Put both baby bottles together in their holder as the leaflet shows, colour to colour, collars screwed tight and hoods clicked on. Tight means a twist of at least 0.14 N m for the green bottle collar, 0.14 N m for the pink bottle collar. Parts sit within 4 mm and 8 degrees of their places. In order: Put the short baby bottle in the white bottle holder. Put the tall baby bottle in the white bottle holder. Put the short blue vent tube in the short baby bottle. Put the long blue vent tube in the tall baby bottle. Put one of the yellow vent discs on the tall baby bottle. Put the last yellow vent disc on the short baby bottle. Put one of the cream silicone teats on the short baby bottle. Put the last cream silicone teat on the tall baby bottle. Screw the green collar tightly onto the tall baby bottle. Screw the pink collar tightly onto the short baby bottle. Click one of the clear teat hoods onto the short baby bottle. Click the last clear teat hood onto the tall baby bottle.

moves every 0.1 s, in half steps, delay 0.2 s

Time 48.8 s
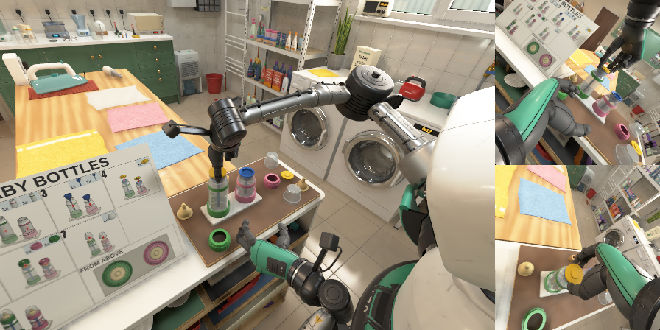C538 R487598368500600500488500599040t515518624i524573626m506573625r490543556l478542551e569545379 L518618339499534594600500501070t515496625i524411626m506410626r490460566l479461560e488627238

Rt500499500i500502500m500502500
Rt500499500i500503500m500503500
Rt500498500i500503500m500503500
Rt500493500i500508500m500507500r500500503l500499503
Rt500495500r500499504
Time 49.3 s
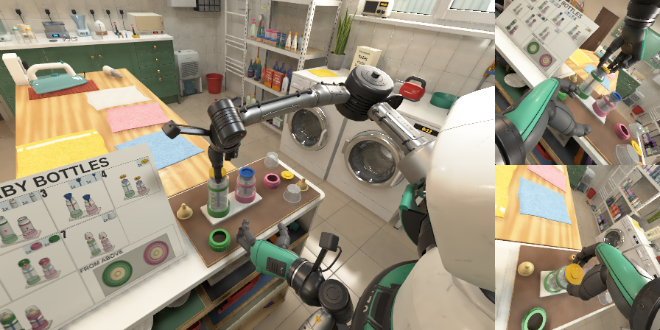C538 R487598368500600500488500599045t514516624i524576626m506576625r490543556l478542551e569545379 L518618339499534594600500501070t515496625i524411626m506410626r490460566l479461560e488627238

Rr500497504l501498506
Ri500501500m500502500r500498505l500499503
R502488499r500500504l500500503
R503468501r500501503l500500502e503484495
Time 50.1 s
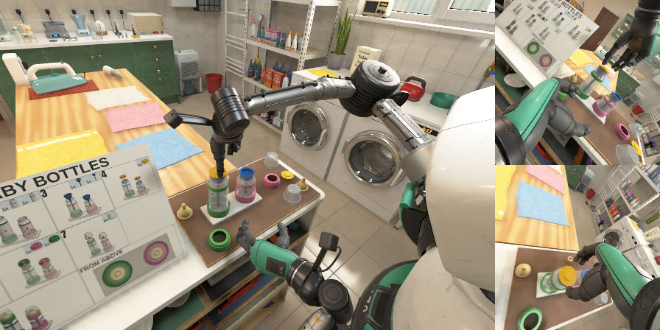C538 R490593370500600500488500599058t514510624i524583626m507583625r490540564l478540558e571542379 L518618339499534594600500501070t515496625i524411626m506410626r490460566l479461560e488627238

R583536563499504498500r500500501
R582540561499504498500l500499501e588526523
R582540561499504498500e590526516
R580540562502504499500e591532512
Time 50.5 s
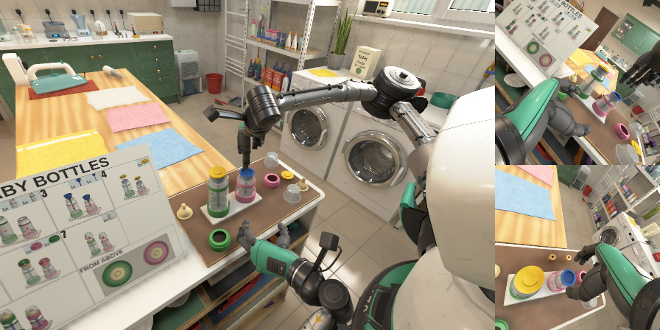C538 R507597383500600500491500600058t514510624i524583626m507583625r490541566l479540559e588546386 L518618339499535594600500501070t515496625i524411626m506410626r490460566l479461560e488627238

R583540563502504499500e590538505
R583540563500504500500e592540498
R583540563500504500500e590540491
R582540561
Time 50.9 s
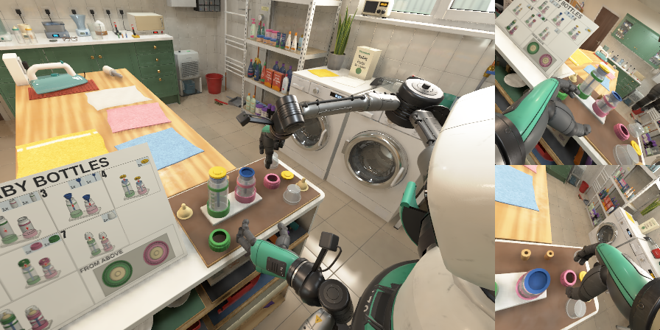C538 R524605396500600500494500600058t514510624i524583626m507583625r490540566l479539560e607553388 L518618339499534594600500501070t515496625i524411626m506410626r490460566l479461560e488627238

R579546558502504499500
R574556555
R555558543499504498500
R532554525
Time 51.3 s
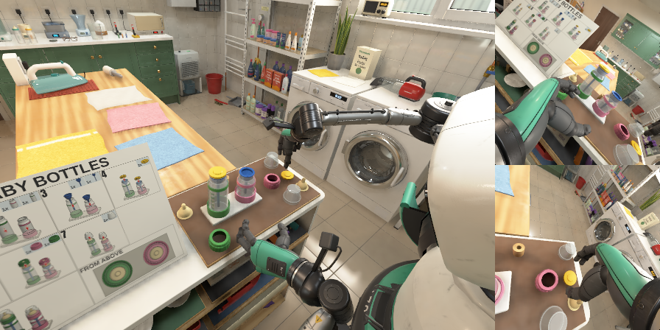C538 R541615409499600500496500600058t514510624i524583626m507583625r490540566l479539560e626562385 L518618339499534594600500501070t515496625i524411626m506410626r490460566l479461560e488627238

R512538511
R503518503
hold
hold
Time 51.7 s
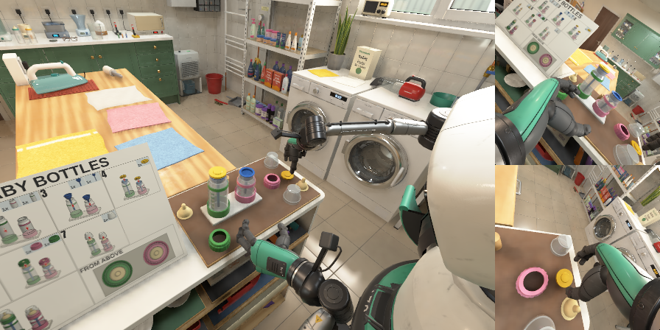C538 R547625414500600499497501600058t514510624i524583626m507583625r490540566l479539560e633567383 L518618339499535594600500501070t515496625i524411626m506410626r490460566l479461560e488627238

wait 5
R500498500
hold
hold
hold
R496514495
R495528491
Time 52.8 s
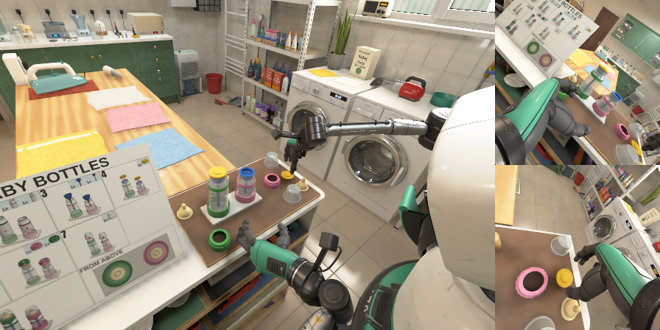C538 R547625414500600499497501600058t514510624i524583626m507583625r490540566l479539560e633567383 L518618339499534594600500501070t515496625i524411626m506410626r490460566l479461560e488627238

R496536493
R499534496
R499532498
R500528500
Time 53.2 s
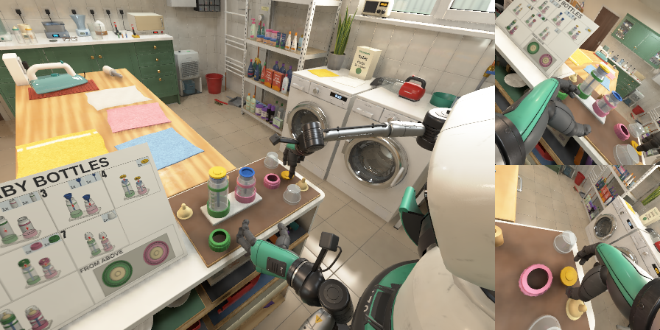C538 R546629412500600499497501600058t514510624i524583626m507583625r490540566l479539560e632567384 L518618339499534594600500501070t515496625i524411626m506410626r490460566l479461560e488627238

R500516500
hold
hold
R500500500500500500500t501506500i500495499m500495500
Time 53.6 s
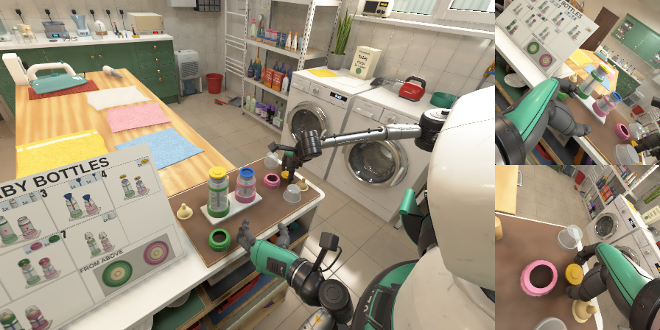C538 R546635412500600500498500600058t514510624i524583626m506583625r490540566l479539560e631568384 L518618339499534594600500501070t515496625i524411626m506410626r490460566l479461560e488627238

R500498500
Ri500495500
Rt500504500i500495500m500495500
Rt500504500i500495500m500495500
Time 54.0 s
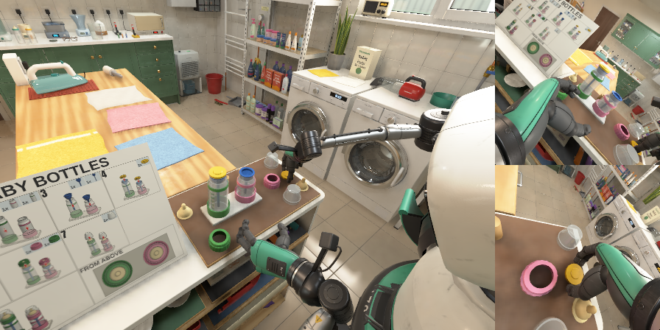C538 R546635412500600500497500600049t515515624i524578625m506579625r490540566l479539560e631568384 L518618339499534594600500501070t515496625i524411626m506410626r490460566l479461560e488627238

Rt500504500i500495500m500495500
Rt500499500i500496500m500495500
Rt500504500i500499500m500499500r500500499
Rt501511499i499498500m500497499r500500497l501501498
Rt501517497i499496499m500496498
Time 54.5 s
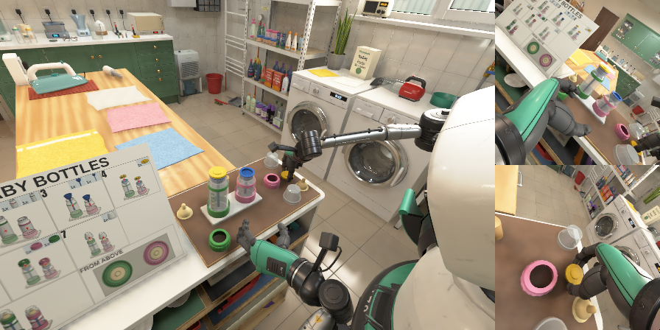C538 R546635412500600500497500600042t515517624i524573625m506574625r490540566l479539560e631568384 L518618339499534594600500501070t515496625i524411626m506410626r490460566l479461560e488627238

Rt501514497i499495499m500494498r500500497l501500497
Rt501515497i499491498m500491498r500500497l500500498
R500496500r500500497l500500498
R501476497r500500497l500500498
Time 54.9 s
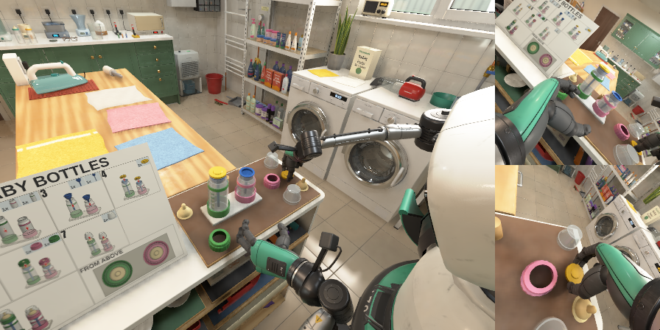C538 R546635412500600500498500600040t515520624i524574625m506575625r490540563l479540557e631568384 L518618339499534594600500501070t515496625i524411626m506410626r490460566l479461560e488627238

R499452498i499492499r500500497l500501498
R494422496
R483402489r500501497l500501498
R463406470e468466513
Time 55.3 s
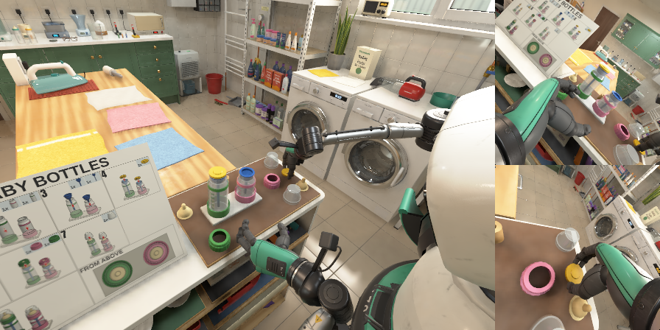C538 R546630412500600500498500600040t515519624i524574625m507574625r490540560l479540554e632567384 L518618339499534594600500501070t515496625i524411626m506410626r490460566l479461560e488627238

R442420452e441454520 Le500500500
R423438442500500500500r499501499l500501498e417448522
R417454437e409452518
R412458435
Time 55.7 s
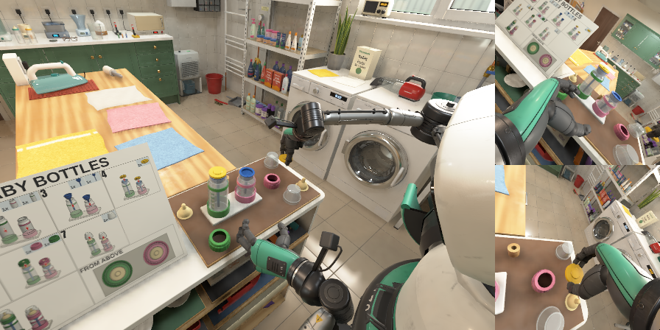C538 R539611407500600500497500600040t515519624i524574625m507574625r490541557l478541552e625561386 L518617339499534594600500501070t515496625i524411626m506410626r490460566l479461560e488626237

R414460432t500514498r500501499
R414468432
R419480435e401468489
R440508453e432484491
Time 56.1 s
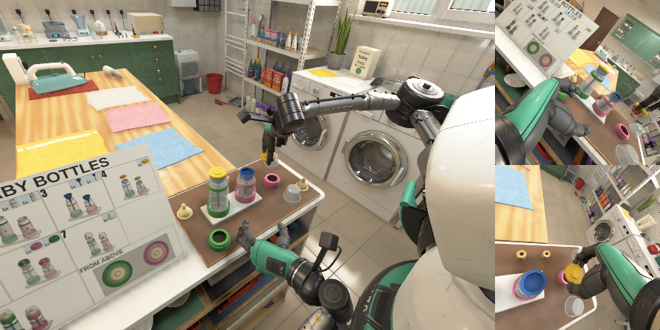C538 R521602393500600500498500600040t515519624i524573625m507574625r490542556l478542551e605551388 L518618339499534594600500501070t515496625i524411626m506410626r490460566l479461560e488627238

R466526476e460498495
R489526491
hold
hold
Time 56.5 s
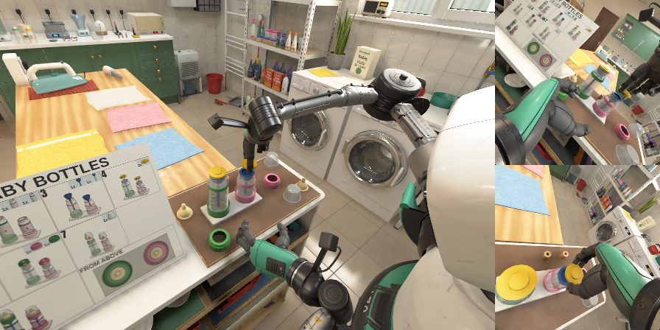C538 R508602383500600500498500600040t515519625i524573625m507573625r490543556l478542551e589548387 L518618339499534594600500501070t515496625i524411626m506410626r490460566l479461560e488627238

Rt501516497m499493498
hold
hold
R499510503
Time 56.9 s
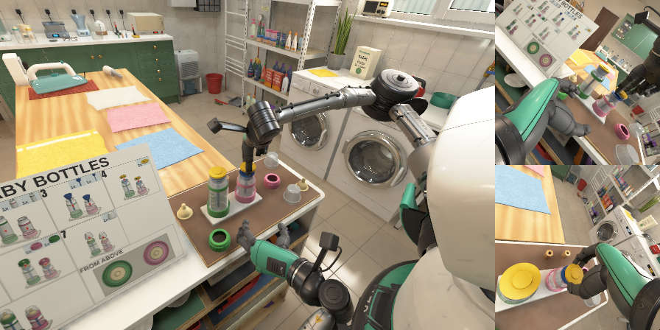C538 R508604383500600500498500600040t515519624i524573625m506573625r490543556l478542551e589548387 L518618339499534594600500501070t515496625i524411626m506410626r490460566l479461560e488627238

R497518503
R497522503
R498518501
hold
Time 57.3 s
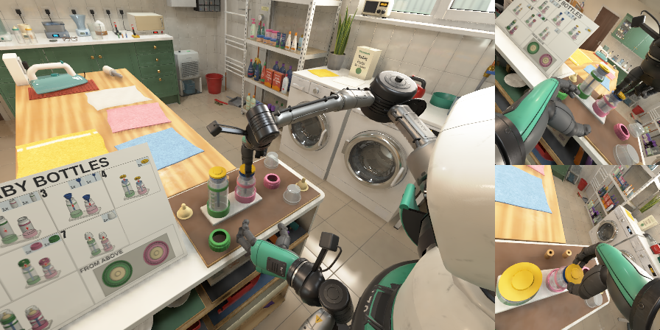C538 R507606383500600500498500600040t515519624i524573625m506573625r490543556l478542551e588549387 L518618339499534594600500501070t515496625i524411626m506410626r490460566l479461560e488627238

R502504499
hold
hold
Rt501512498i500495499m500495499
Rt500504500i500498500m500498500
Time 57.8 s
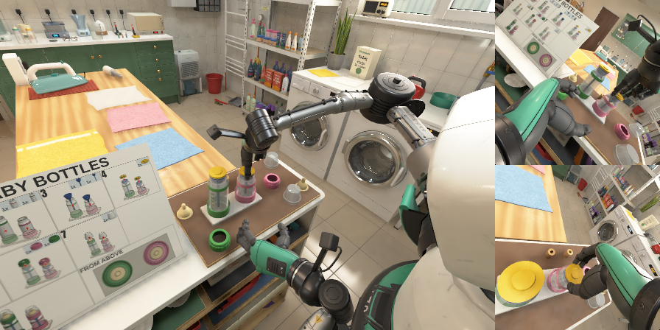C538 R507608383500600500498500600041t515518625i524573625m506574626r490543556l478542551e588550387 L518618339499534594600500501070t515496625i524411626m506410626r490460566l479461560e488627238

Rt500499500i500501500m500501500
Rt500499500i500501500m500501500
Rt500498500i500502500m500502500
R500500500t500498500i500502500m500502500
Rt500495500i500506500m500505500r500499502l500499501
Rt500495500i500507500m500506500r500497503
Rr500499506l501498505
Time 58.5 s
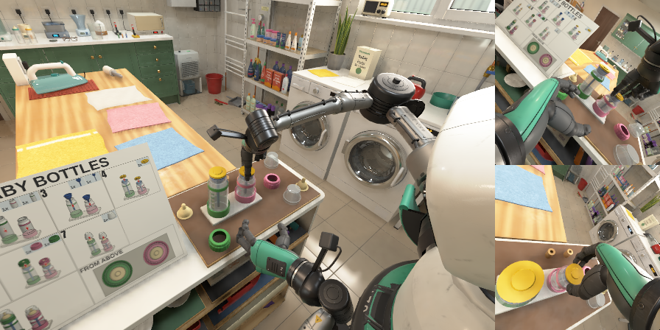C538 R507608383500600500498500600046t515515625i524576625m506576626r490542556l478542551e588550387 L518618339499534594600500501070t515496625i524411626m506410626r490460566l479461560e488627238

Rr500499504l501499503
R502496499m501501500l501499506
R507482502500494500500r500500502
R517470507500486500500r500500502l500499504
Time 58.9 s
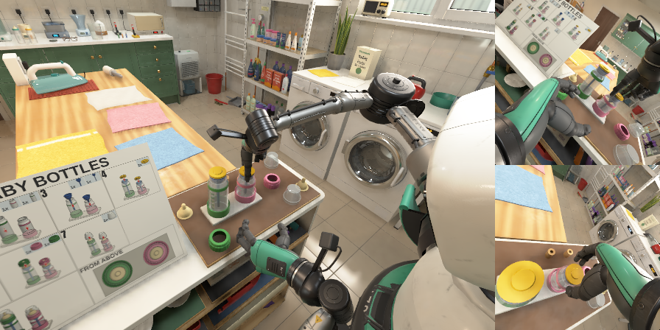C538 R507608383500600500498500600056t515511625i524582625m506582626r490540561l478540555e588550387 L518618339499534594600500501070t515496625i524411626m506410626r490460566l479461560e488627238

R550482517500470500500r500500502l500500502
R586504528500456500500r500500502
R607522535500450500500r500500502
R612528536500450500500r500500502
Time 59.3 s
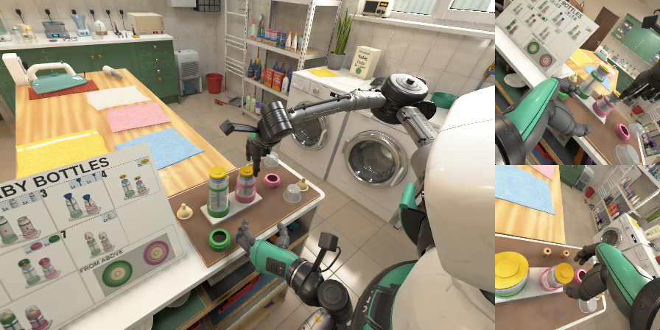C538 R514605386500600500482500598056t515511625i524582625m507582626r490540564l478539559e597550388 L518618339499534594600500501070t515496625i524411626m506410626r490460566l479461560e488627238

R608530533500450500500
R606530534502450499500
R606532534502450499500
R605534534502452499500e615576398
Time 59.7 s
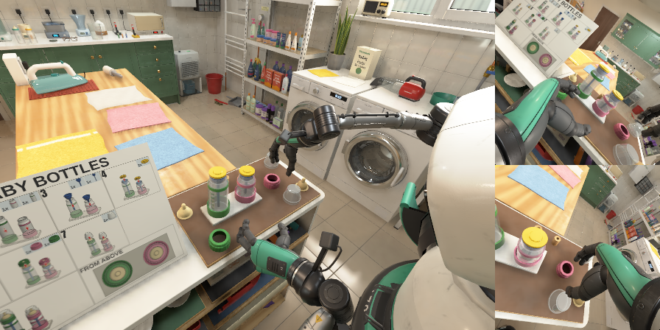C538 R537611393500600500448500585056t515511625i524582625m507582626r490540566l478539560e631564383 L518618339499535594600500501070t515496625i524411626m506410626r490460566l479461560e488627238

R583536527500462500500e579560414 Le500500500
R553534518500472500500 L500500500
R524518509500484500500
hold
